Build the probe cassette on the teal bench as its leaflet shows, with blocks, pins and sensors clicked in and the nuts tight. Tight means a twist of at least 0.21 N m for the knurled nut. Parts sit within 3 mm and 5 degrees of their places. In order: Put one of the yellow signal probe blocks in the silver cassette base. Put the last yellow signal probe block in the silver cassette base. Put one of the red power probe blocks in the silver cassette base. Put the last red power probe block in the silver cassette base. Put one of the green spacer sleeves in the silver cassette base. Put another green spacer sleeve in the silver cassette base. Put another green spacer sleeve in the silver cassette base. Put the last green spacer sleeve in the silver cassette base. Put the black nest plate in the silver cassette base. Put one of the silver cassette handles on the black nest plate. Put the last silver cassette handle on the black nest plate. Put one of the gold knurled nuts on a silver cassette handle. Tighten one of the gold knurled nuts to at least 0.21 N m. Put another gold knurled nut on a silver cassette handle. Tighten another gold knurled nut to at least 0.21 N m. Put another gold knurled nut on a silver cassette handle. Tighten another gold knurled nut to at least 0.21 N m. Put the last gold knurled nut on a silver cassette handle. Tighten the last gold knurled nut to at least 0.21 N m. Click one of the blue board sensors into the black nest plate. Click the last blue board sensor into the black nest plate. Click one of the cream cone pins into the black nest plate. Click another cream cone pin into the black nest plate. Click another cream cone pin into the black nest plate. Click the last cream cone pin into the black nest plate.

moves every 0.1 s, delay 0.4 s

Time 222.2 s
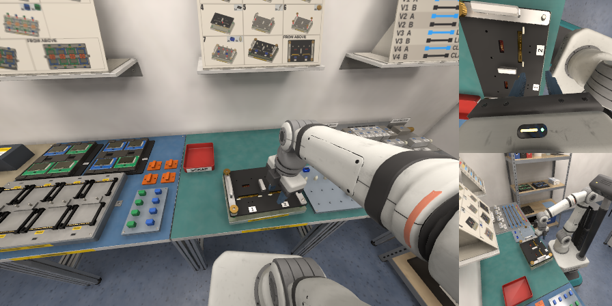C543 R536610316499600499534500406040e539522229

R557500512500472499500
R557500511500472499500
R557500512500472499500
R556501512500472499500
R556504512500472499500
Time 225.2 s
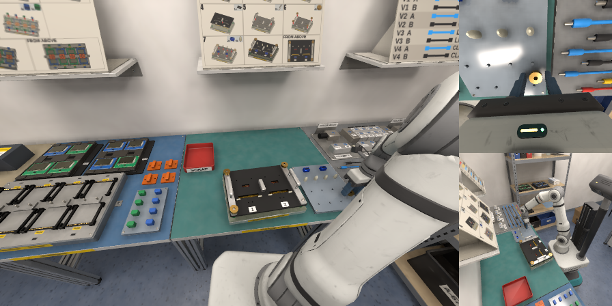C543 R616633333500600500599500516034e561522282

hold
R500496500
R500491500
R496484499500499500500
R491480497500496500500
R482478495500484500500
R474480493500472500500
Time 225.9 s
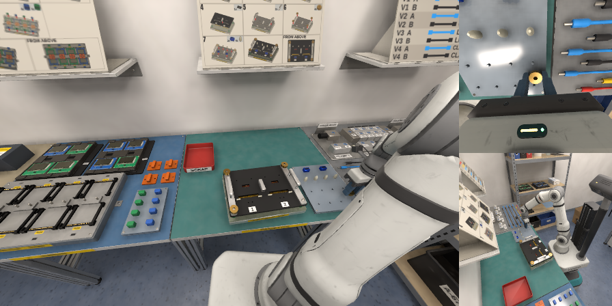C543 R616633333500600500599500516026e561522281

R470483493500462500500
R470487492499457500500
R469490492499455501500
R469491492500455501500
R469492491500455500500
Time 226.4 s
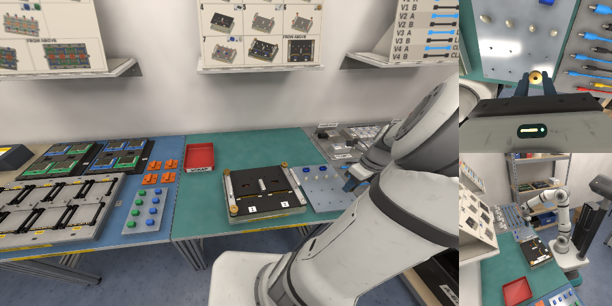C543 R607622331500600500590500544026e553519274

R468493491500455500500
R468494492500455501500
R469494492500455501500
R469494492500455500500
R468494491500455500500
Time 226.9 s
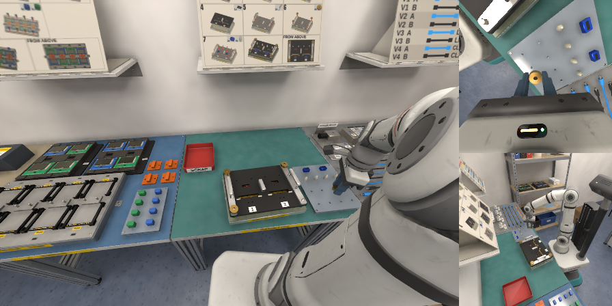C543 R591618326500600500529500596026e541517263

R468495492500457501500
R468496492500460501500
R472499493500472501500
R477502494500484500500
R485505496
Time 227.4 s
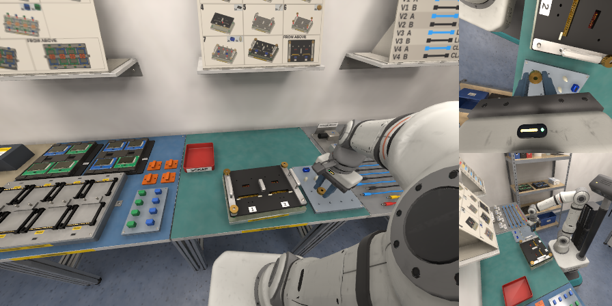C543 R575615322500600500449500586026e533518250

R492505498500498501500
R497503499500500501500
R500501500
hold
hold
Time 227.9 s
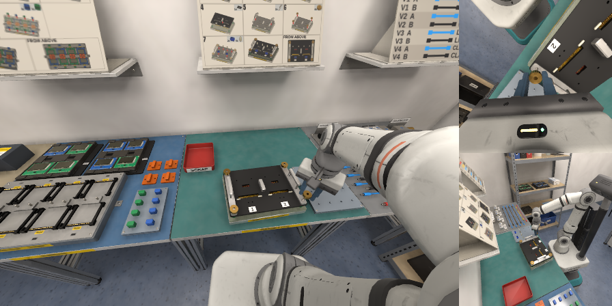C543 R563615318500600500422500562026e531520241

hold
R500502500500500499500
R499504501501500499500
R499505501
R500504500
R500505500
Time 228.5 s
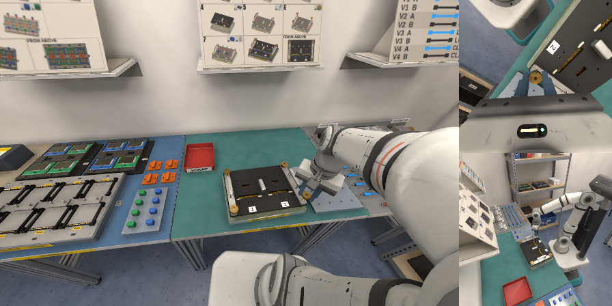C543 R563616318500600500422500562026e531520241

R500505500
R500506500
R500505500
R500503500
hold
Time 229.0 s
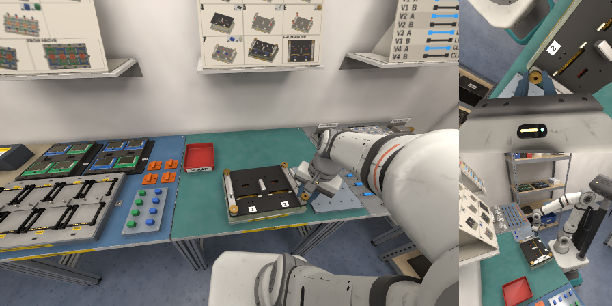C543 R562619319500600500422500562026e531519241

hold
R500501500501521500500
R500501500501543500500
R500501500500553500500
R500501500500554500500
R500501500501554500500
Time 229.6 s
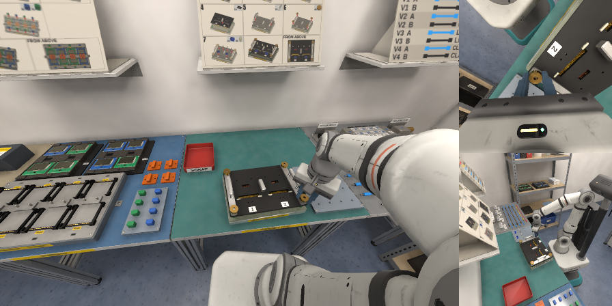C543 R562620318500600500422500562026e531519242

R501501500501553501500
R501501500501553501500
R501501500501554501500
R501501500501554500500
R500501500501554500500
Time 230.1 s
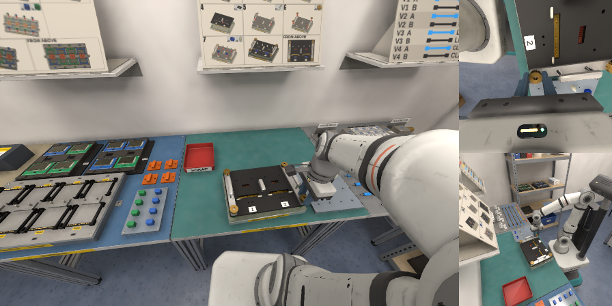C543 R562620318501600500498500600026e532519242

R500501499501553500500
R500501499501553500500
R500501499500554500500
R500501499500554501500
R500501499501554501500
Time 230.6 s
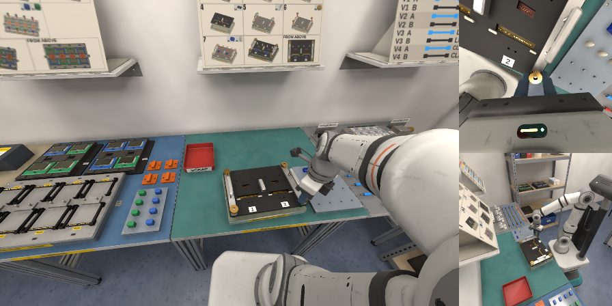C543 R562620319500600500581499558026e532519242

R500501499501554501500
R500501499500553501500
R500501499500553501500
R500501499501554501500
R499501500501554501500
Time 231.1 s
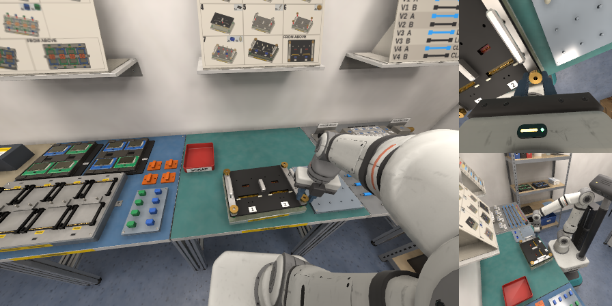C543 R562620319501600500597499476026e531519242

R499501500501553501500
R499501500501553501500
R499501500501554501500
R499501500501554501500
R499501500501554501500
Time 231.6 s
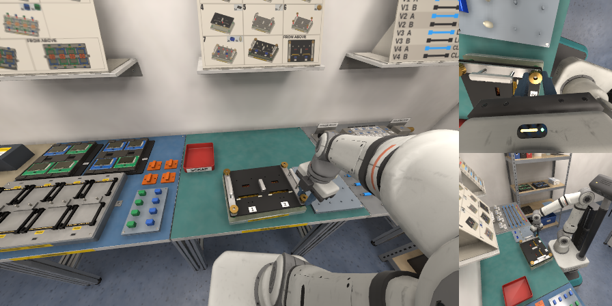C543 R562621319501600500526500403026e531519242

R499501500501550501510
R500501500501530500508
R500501500501506500500
R500501500501478500500
R500500500500458500500
